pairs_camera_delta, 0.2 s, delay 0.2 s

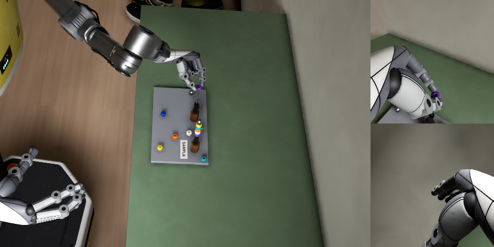R -241 86 1015, 64 -63 44, 77 57 -29, 104, tips 9 -10 133, 25 112 135, 7 113 135, -11 113 131. L 39 -117 1667, 39 84 38, -70 54 -47, 4, tips 16 -36 134, 17 -64 135, 7 -48 71, -11 -45 63. Base. Camera 1444, 9 -59 -80

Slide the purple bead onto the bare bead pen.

R: position x=+0 y=-1 z=+0 rotation rx=-0.1 ry=+0.0 rz=-0.1 | L: position x=+0 y=+6 z=+5 rotation rx=-0.1 ry=+0.0 rz=+0.0 grip=-4 thumb thumb_x=+0 thumb_y=-5 thumb_z=-1 index index_x=+0 index_y=+4 index_z=-1 middle middle_x=+0 middle_y=+0 middle_z=+0 ring ring_x=+0 ring_y=+0 ring_z=+0 | base forward=+0 left=+0 turn_left=+0.0
